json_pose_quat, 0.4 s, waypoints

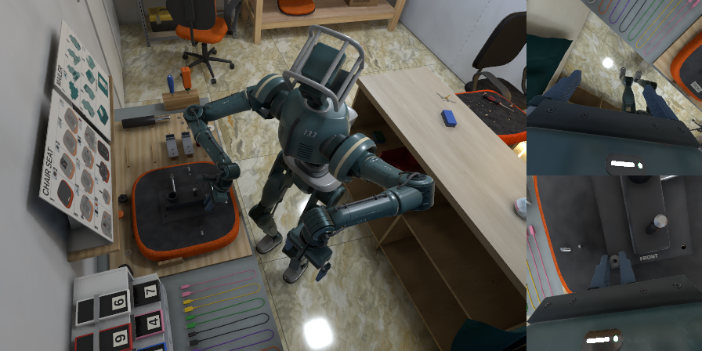R 464 -102 130, 40 -18 -90, -42 -91 0, 18. L 449 366 385, 0 0 -100, 0 -100 0, 110. Base. Camera 850 553 1277, -45 -43 -78, -75 66 7
{"right": {"position": [0.464, -0.102, 0.130], "rotation": [0.047, 0.951, -0.209, 0.222], "gripper": 0.018}, "left": {"position": [0.449, 0.366, 0.385], "rotation": [0.000, -1.000, 0.000, 0.000], "gripper": 0.110}, "base": [0.000, 0.000, 0.000]}

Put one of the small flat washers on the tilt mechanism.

{"right": {"position": [0.460, -0.101, 0.106], "gripper": 0.013}}
